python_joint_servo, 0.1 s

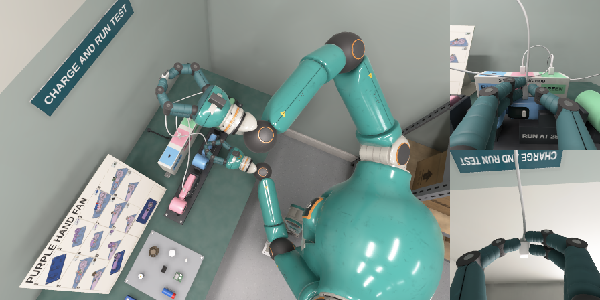R joints 146 52 -93 103 18 -79 9, 624 -30 606, 95 0 31, -1 100 0, 8, tips 0 -15 129, 12 8 130, -12 12 130. L joints 43 -13 -36 83 -77 -54 159, 587 -96 109, 100 2 5, 2 -100 -3, 3, tips 0 13 145, 12 -6 146, -12 -9 147. Torso joints 427. Base. Camera 381 189 1012, 15 -31 -94, -90 -44 1
right.servo_j([2.542, 0.908, -1.617, 1.796, 0.307, -1.374, 0.163])
right.gripper.move(0.008)
right.move_thumb(0.000, -0.015, 0.129)
right.move_index(0.012, 0.008, 0.130)
right.move_middle(-0.012, 0.012, 0.130)
left.servo_j([0.756, -0.222, -0.631, 1.449, -1.352, -0.934, 2.767])
left.gripper.move(0.003)
left.move_thumb(0.000, 0.013, 0.145)
left.move_index(0.012, -0.006, 0.146)
left.move_middle(-0.012, -0.009, 0.147)
torso.move(0.427)
base.move(0.000, 0.000, 0.000)

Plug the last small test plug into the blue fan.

right.servo_j([2.542, 0.908, -1.617, 1.793, 0.307, -1.370, 0.162])
right.gripper.move(0.000)
right.move_thumb(0.000, -0.006, 0.124)
right.move_index(0.012, 0.002, 0.126)
right.move_middle(-0.012, 0.004, 0.126)
left.servo_j([0.757, -0.218, -0.630, 1.428, -1.353, -0.932, 2.786])
left.gripper.move(0.000)
left.move_thumb(0.000, -0.014, 0.129)
left.move_index(0.012, 0.016, 0.134)
left.move_middle(-0.012, 0.015, 0.134)
